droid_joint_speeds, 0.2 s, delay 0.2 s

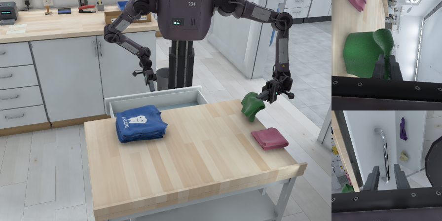R joints -23 45 -100 87 83 6 -51, 73 -174 726, 82 28 -50, -48 -15 -86, 30. L joints 30 79 -98 77 62 51 -5, 419 382 904, 61 -79 -9, 3 -9 100, 9. Torso joints 762. Base. Camera 1731 -52 1713, -82 -2 -56, -3 100 2

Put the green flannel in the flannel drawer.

[0.00, 0.00, 0.00, 0.00, 0.00, 0.00, 0.00, 0.73, 0.02, 0.04, -0.01, 0.07, -0.04, -0.01, -0.04, 0.96, 0.000, 0.000, 0.000, 0.00]
